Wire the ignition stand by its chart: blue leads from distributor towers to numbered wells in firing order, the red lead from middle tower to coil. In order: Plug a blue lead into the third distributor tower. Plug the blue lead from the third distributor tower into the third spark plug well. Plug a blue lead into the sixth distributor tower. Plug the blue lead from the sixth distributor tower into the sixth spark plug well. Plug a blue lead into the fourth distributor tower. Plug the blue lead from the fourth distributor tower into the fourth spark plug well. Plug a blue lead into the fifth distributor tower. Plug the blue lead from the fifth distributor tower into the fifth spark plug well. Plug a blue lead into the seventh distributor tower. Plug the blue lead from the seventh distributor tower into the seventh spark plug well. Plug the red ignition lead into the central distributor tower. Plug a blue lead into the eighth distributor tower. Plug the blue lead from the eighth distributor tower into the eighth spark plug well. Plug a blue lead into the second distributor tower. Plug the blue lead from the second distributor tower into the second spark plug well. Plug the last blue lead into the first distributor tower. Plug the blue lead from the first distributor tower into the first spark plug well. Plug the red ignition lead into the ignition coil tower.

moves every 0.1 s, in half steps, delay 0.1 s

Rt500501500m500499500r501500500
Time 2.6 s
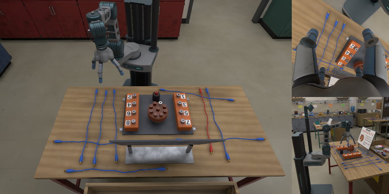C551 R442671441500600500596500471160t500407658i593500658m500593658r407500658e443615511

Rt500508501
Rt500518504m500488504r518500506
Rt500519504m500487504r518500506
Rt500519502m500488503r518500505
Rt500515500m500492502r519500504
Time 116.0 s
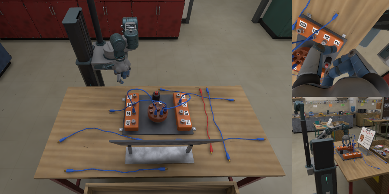C551 R461688439501600500527500596023t500474657i485500630m500516657r523500597e476632499

B467501494
B477501497
B486501499
hold
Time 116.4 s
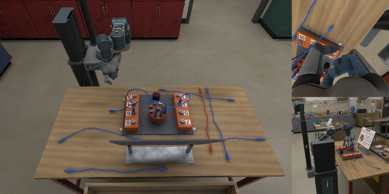C551 R447688438501600500529500596023t500474657i485500630m500516657r523500597e460632497

hold
hold
hold
R499502499500496500500 B500500500
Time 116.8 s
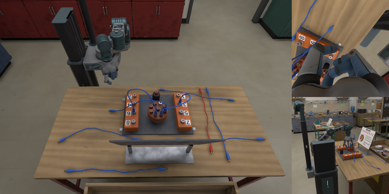C551 R446688438500600500528500596023t500474657i485500630m500516657r523500597e459632497

R503518489503476500500
R503536480503452500500
R504538479503436500500
R503528486503428500500
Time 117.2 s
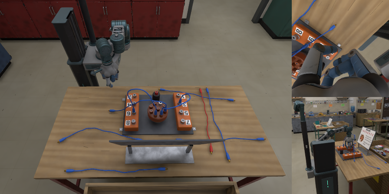C551 R446692436500600501511499599023t500474657i485500630m500516657r523500597e459635496

R503520489504426499500
R501518490506428500500
R501516490506428500500e494496503
R503514491504428499500e493494504
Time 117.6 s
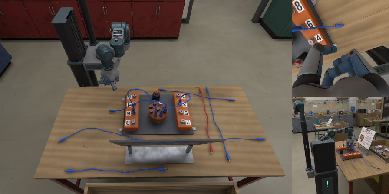C551 R447698433498600506454494589023t500474657i485500630m500516657r523500597e459637494

R501514493506428497500e492490503
R501514493507428499500
R504512493508428497500
R503510491508428497500
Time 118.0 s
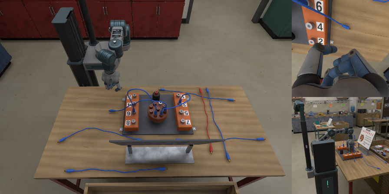C551 R447701432496599509419491558023t500474657i485500630m500516657r523500597e458635495

R501510490508428497500
R501510493510428498500
R503510494513428498500
R501510493514428497500
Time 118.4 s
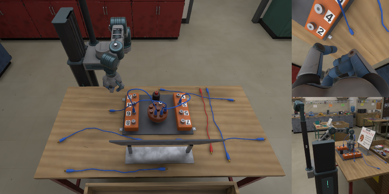C551 R447703430491599514400490501023t500474657i485500630m500516657r523500597e459628491

R503510491514430497500
R501510493514430497500
R503512494516428498500
R501512493517428497500
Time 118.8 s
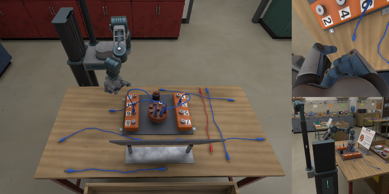C551 R448706429485597518413495450023t500474657i485500630m500516657r523500597e462624485

R501510493518430496500
R501510493518430496500
R501510493518430496500
R501512493518430496500
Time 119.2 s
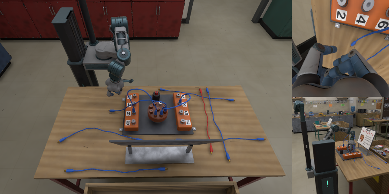C551 R448708427478595520450506414023t500474657i485500630m500516657r523500597e463622480

R501512493520430494500
R501510493520430494500
R501510493518430493500
R500510494520430491500
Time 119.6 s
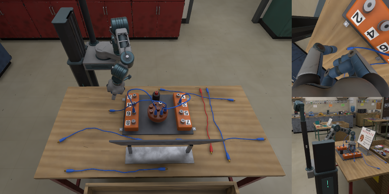C551 R448710426472594520492519402023t500474657i485500630m500516657r523500597e463621476

R500512494520430491500
R500512494520430491500
R500510494520430491500
R499510496520430491500
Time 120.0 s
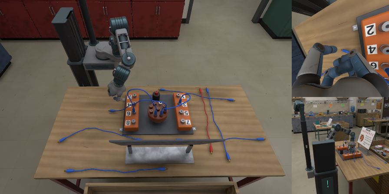C551 R447713424468593518548532419023t500474657i485500630m500516657r523500597e463620474

R499512496518430490500
R499512496518432490500
R500512494518430490500
R499512493518430490500
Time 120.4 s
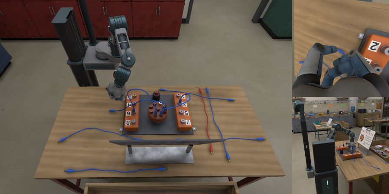C551 R447715423466593514583536458023t500474657i485500630m500516657r523500597e462619474

R499514496518430490500e494498503
R499514496518430490500
R499514496517430491500
R497514494517430491500
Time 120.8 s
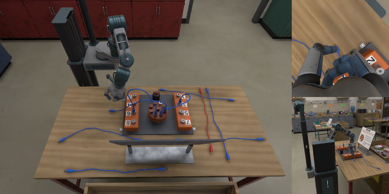C551 R447718422468594509594532510023t500474657i485500630m500516657r523500597e460618474

R496516496517430491500
R497516494517430491500
R497518494514430491500
R497520494514428491500
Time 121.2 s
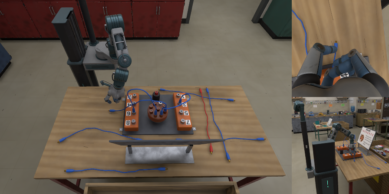C551 R446722420470595505578522559023t500474657i485500630m500516657r523500597e457617473

R494524494513428493500
R494528492513430493500
R494536489511438494500
R494542489507450496500
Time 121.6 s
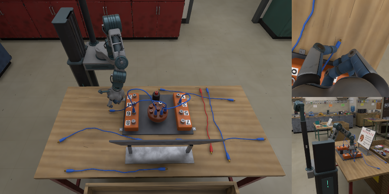C551 R445727419474597500539511591023t500474657i485500630m500516657r523500597e454616472

R496530493503472497500
R499510499501490499500
hold
hold
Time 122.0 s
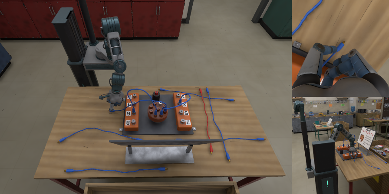C551 R445732418476597498522508597023t500474657i485500630m500516657r523500597e453618468

hold
R493522499499508499500
R484542499499514499500
R482544499
R484534502499504501500
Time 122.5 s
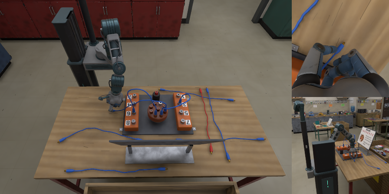C551 R443737418477597499527508596023t500474657i485500630m500516657r523500597e452619465

R492524503
R497516500
hold
R500502500
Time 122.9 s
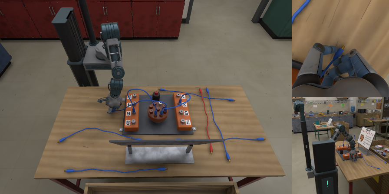C551 R441742418476597499529508595023t500474657i485500630m500516657r523500597e452622462

hold
hold
hold
Rt500512501m500484492
Rt500514499
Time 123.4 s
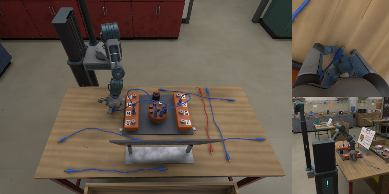C551 R441743418476597498529509595023t500474657i485500630m500516657r523500597e452622461

Rt500516497m500484491
Rt500520492m500485490
Rt500521491
Rm500484490
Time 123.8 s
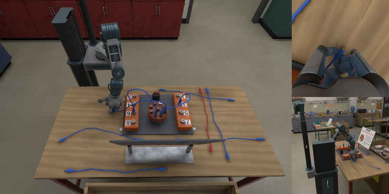C551 R441743418476597498529509595010t500481659i485500630m500510655r523500597e452622461

Rt500517492m500481488
Rt500516493
hold
hold
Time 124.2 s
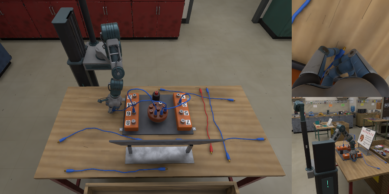C551 R441743418476597498529509595010t500484659i485500630m500513656r523500597e452622462

R499486501
R501470504500500497500
R510452513494498486500
R519440524490498473500
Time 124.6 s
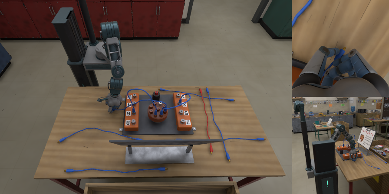C551 R441740418477597498529509595010t500484659i485500630m500513656r523500597e451620464

R521432515484498456500
R521432498480498441500
R522434486480498432500
R529432479484496431500
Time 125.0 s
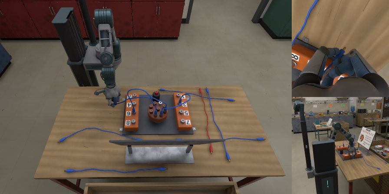C551 R446727420505599486530512595010t500484659i485500630m500513656r523500597e441610479

R541432473492490434500
R551434468501482436500
R559448471505470441500
R563466478504462442500
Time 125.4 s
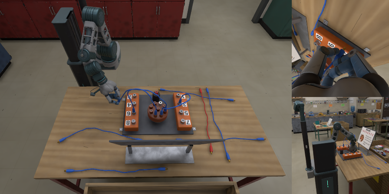C551 R456712415549585481528505596010t500484659i485500630m500513656r523500597e427610478

R566494492499462446500
R564516509495468453500
R555528524494478466500
R543532531496490479500
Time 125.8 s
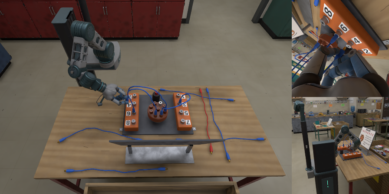C551 R470709413578562498503499600010t500484659i485500630m500513656r523500597e416620457

R530528529497496489500
R520524522e494506483
R510514513e491500486
hold
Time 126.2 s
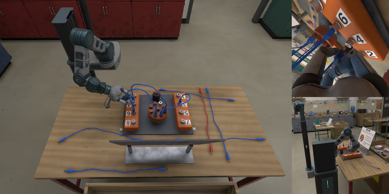C551 R477714418584554501498502600010t500484659i485500630m500513656r523500597e415625451

R500500503
hold
hold
hold
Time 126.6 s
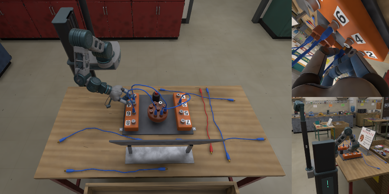C551 R478716420584554501498502600010t500484659i485500630m500513656r523500597e414624451

hold
R501504499497498500500e490502490
R503508500496496501500e480502486
R499512501
R497510503
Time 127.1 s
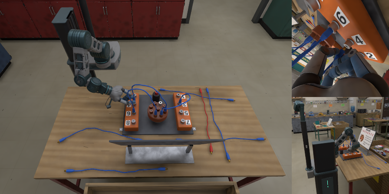C551 R478717419584555501496503600010t500484659i485500630m500513656r523500597e412625449

R501512501
R500512500
R499510501
hold
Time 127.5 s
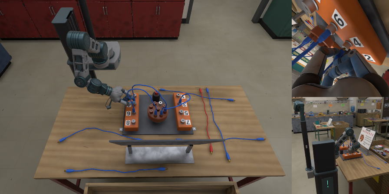C551 R478719420584555501496504600010t500484659i485500630m500513656r523500597e411626448

hold
hold
R501506501
R501512501
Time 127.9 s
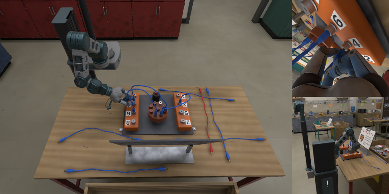C551 R478719420584555501496504600010t500484659i485500630m500513656r523500597e411626447

R500518500
R500524500
R500528500
R503524500
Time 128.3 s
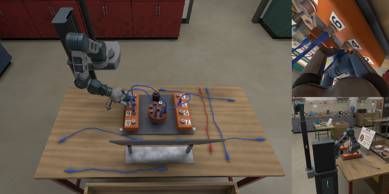C551 R478721420584554501496504600010t500484659i485500630m500512656r523500597e410628446

R501520501
R501516501501500504500
hold
hold
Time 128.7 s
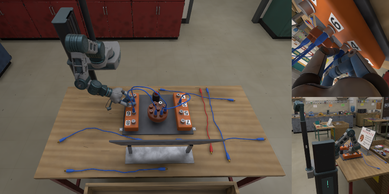C551 R478721420584554501496505600010t500484659i485500630m500512655r523500597e409628445

R501506501
R501496501
R501496501
hold
